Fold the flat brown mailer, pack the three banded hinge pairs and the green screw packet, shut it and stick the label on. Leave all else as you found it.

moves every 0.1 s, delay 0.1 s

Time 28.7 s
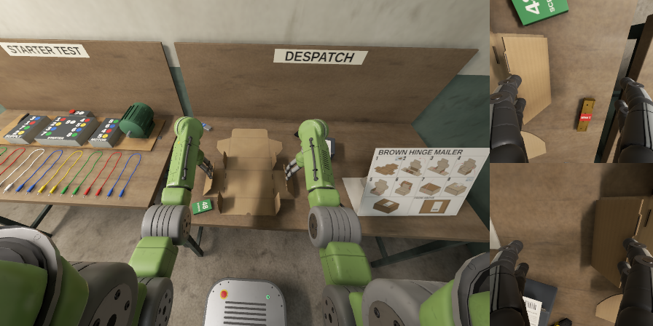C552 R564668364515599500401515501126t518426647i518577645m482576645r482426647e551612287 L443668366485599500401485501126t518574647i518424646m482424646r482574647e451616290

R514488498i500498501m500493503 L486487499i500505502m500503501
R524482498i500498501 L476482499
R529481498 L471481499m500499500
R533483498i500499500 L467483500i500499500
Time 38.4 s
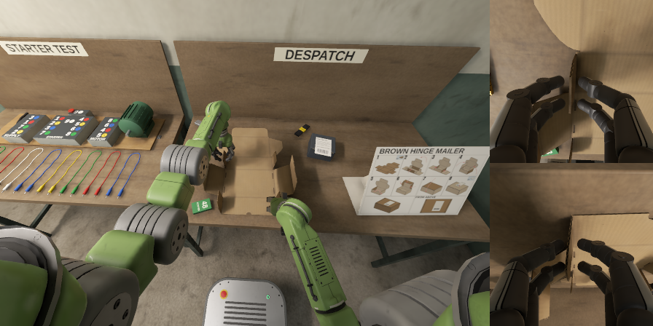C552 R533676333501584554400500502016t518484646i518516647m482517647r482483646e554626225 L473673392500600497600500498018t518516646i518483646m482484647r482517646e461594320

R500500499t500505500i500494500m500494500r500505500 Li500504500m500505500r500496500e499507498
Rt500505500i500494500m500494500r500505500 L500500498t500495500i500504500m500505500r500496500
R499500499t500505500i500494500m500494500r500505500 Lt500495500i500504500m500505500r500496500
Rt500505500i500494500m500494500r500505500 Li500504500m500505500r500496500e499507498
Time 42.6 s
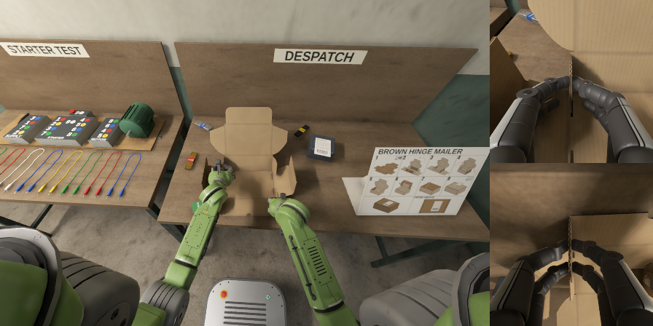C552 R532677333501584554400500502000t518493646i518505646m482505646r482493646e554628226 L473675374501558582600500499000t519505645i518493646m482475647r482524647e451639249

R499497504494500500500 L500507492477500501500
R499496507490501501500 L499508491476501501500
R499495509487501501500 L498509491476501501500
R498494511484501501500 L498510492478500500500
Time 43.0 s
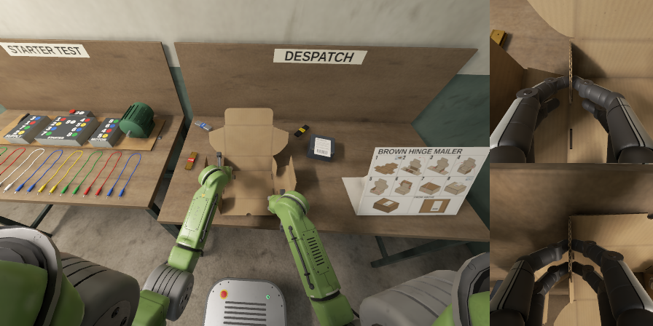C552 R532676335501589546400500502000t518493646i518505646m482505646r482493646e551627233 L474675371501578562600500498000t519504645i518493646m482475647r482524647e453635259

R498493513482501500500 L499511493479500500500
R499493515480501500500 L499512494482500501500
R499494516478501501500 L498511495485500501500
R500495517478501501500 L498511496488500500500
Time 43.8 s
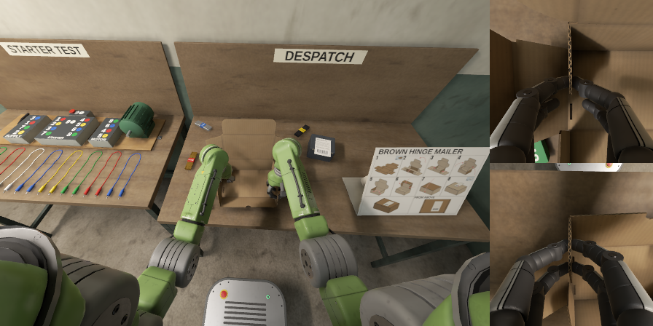C552 R531673344500600492400500501000t518493646i518505646m482505646r482493645e544614273 L473678366501595532600500499000t519504645i518493646m482475647r482524647e456628271

R501499509487500500500 L499508499
R500500506491500500500
R500500503494500500500
R500500501
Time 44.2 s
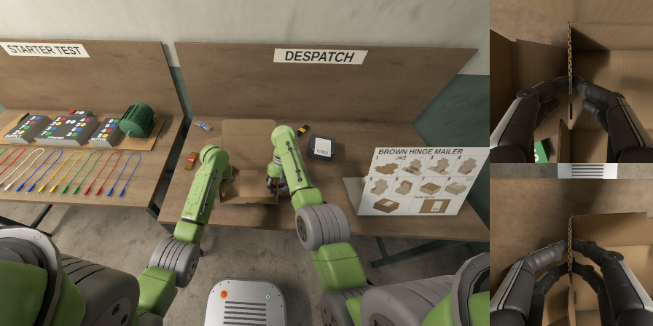C552 R532672347500597474400500502000t518493646i518505646m482505646r482493645e542607288 L473678366501595532600500499000t519504645i518493646m482475647r482524647e456628271

R500500501498501500500
hold
hold
hold
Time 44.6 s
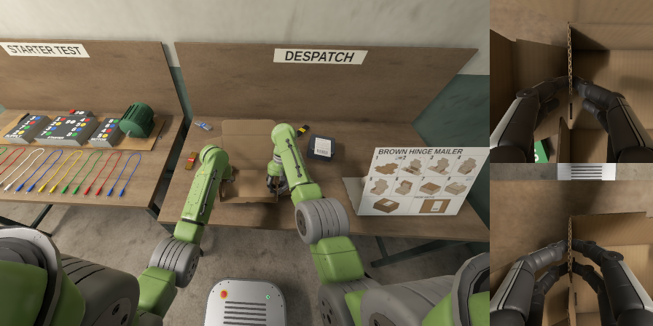C552 R532672348499596471400500502000t518493646i518505646m482505646r482493645e542606290 L473678366501595532600500499000t519504645i518493646m482475647r482524647e456628271

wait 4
Rt500499496i500494495m500458465r500541467
Rt500487497i500508499
R500500500t500489495
Rt500488496i500509499
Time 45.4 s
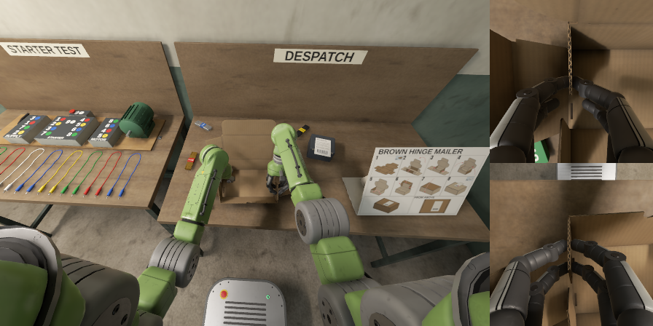C552 R532672348499596471400500502005t518487643i518507645m482505646r482493645e542606290 L473678366501595532600500499000t519504645i518493646m482475647r482524647e456628271

Rt500491501i500513502
Rt500496504
hold
hold
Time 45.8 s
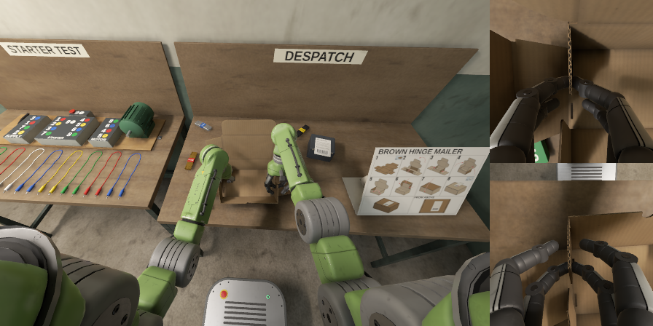C552 R532672348499596471400500502028t518476644i518520646m482505646r482493645e542606290 L473678366501595532600500499000t519504645i518493646m482475647r482524647e456628272

hold
hold
R500502501501500500500
R500503503502500500500
R500505505502500500500
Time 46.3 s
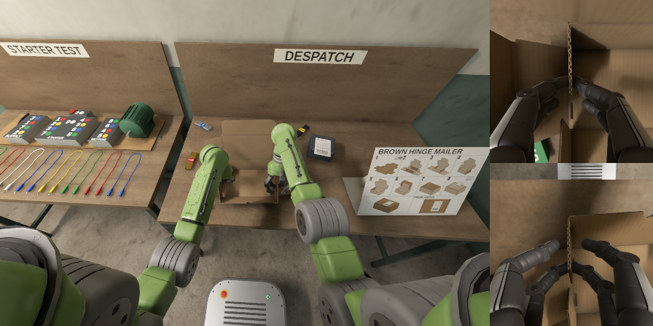C552 R532673348499596472400500502028t518477645i518522647m482505646r482493645e542606290 L473678366501595532600500499000t519504645i518493646m482475647r482524647e456628272

R499506507502500500500
R500508508503500500500 L500508499
R500511509504500500500 L500509499
R500513509505500500500e500514499 Le500500503
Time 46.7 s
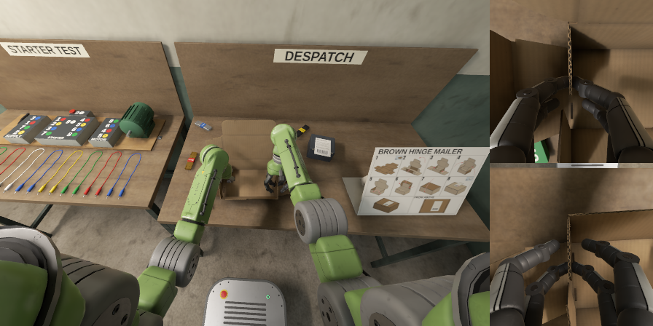C552 R532674351499597475400500502028t518477645i518522647m482505645r482493645e542608291 L474678366501595532600500499000t519504645i518493646m482475647r482524647e456628272

R500514508505500500500 L499509499
R500515506505500500500 L499510499
R500515505504500500500
R500514503503500499500
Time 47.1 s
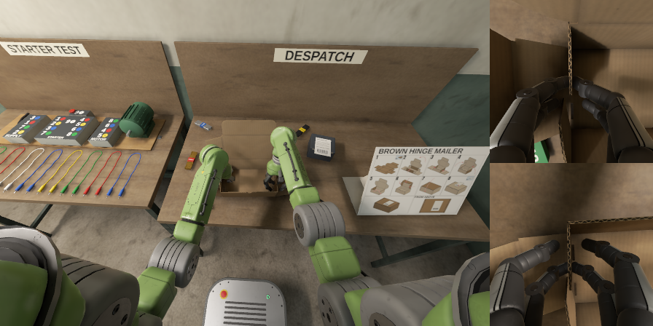C552 R532678356499599483400500502028t518477645i518522647m482505645r482493645e542612290 L473678366501595532600500499000t519504645i518493646m482475647r482524647e456628272

R500513502502500500500
R500512500501500500500
R500510498
R500508497500500500500
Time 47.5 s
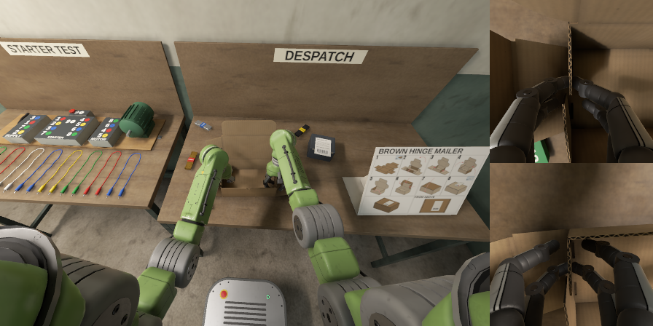C552 R532680357500599486400500502028t518477645i518522647m482505645r482493645e542614290 L473678366501595533600500499000t519504645i518493645m482475647r482524647e456628272

hold
hold
R500504498 L500506501
R500502498 L500503501
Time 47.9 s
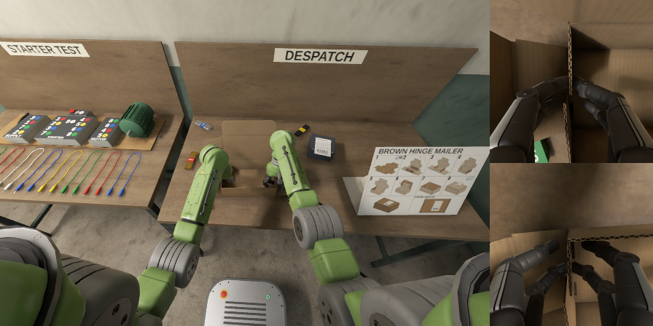C552 R532680357500599487400500502028t518477645i518522647m482504645r482493645e542614289 L473678366501595532600500499000t519504645i518493646m482475647r482524647e456628272

R500501499 L500501501
R500500499 L499501501
hold
hold
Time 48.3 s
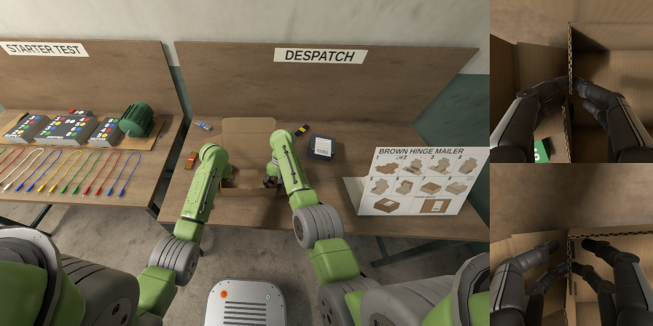C552 R532680356500599486400500502028t518477645i518522647m482504645r482493645e542614289 L473677366501595532600500499000t519504645i518493646m482475647r482524647e456627272

hold
R500501499
L500505499
hold
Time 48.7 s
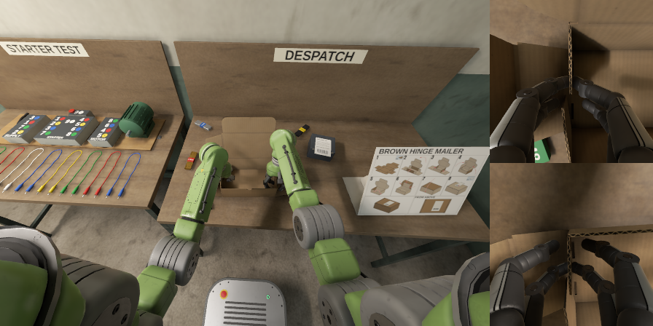C552 R532680356500599486400500502028t518477645i518522647m482504645r482493645e542614289 L473677366501595531600500499000t519504645i518493646m482475647r482524647e456627272

hold
L500505499
L500506499
hold
hold
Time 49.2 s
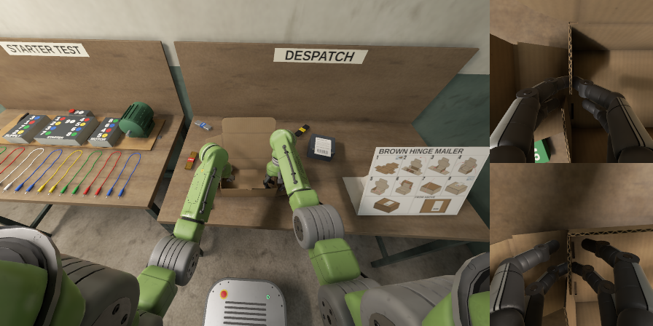C552 R532680356500599486400500502028t518477645i518522647m482504645r482493645e542614289 L473677366501595532600500499000t519504645i518493646m482475647r482524647e456627272

hold
Lm500512499r500488499
Lm500518494r500483495
Lm500518494r500483495
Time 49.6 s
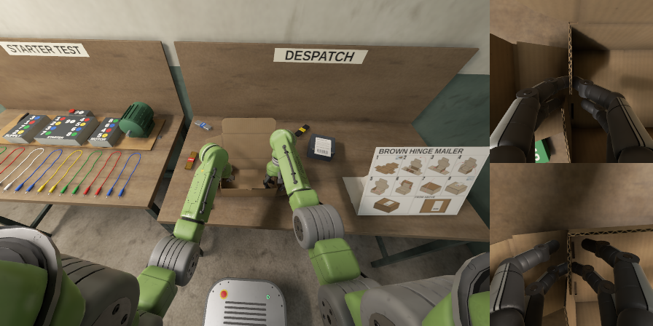C552 R532680356500599486400500502028t518477645i518522647m482504645r482493645e542614289 L473677366501595532600500499000t519504645i518493646m482480647r482520647e456627272

Lm500517493r500484494
Lm500513496r500487496
Lm500514495r500486494
Lm500514494r500485493
hold
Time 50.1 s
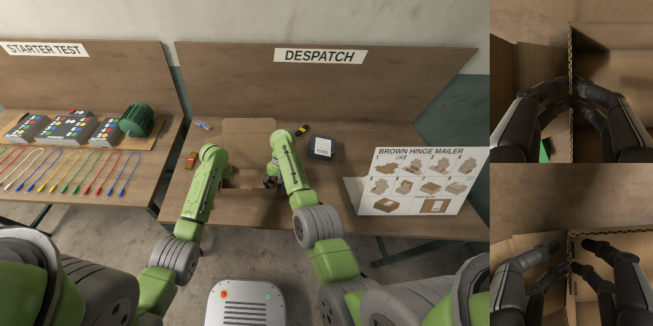C552 R532680356500599486400500502028t518477645i518522647m482504645r482493645e542614289 L473677366501595532600500499000t519504645i518493646m482493643r482507643e456627272

hold
Rm500476486r500524487 L500506499
Rm500500501r500500501 L500507499
R500501500t500499500i500501500m500501500r500499500
Rt500498500i500502500m500502500r500499500 L500508499
Rt500497500i500503500r500499499
R500498500t500496500i500504500m500502499r500499499
R499489500t500490501i500509500m500513500r500486500
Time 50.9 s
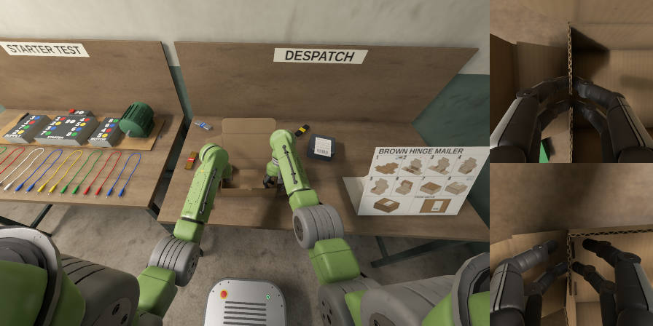C552 R532680356500599486400500502032t518475645i518524647m482508646r482490646e542614289 L473677366501595532600500499000t519504645i518493646m482493643r482507643e456627272

R499478500t500486501i500512500m500525500r500474500
R498465500500501500500t500489501i500509500m500525501r500478501
R499456500501505500500t500495501i500504500
R501453499504519501500t500501500
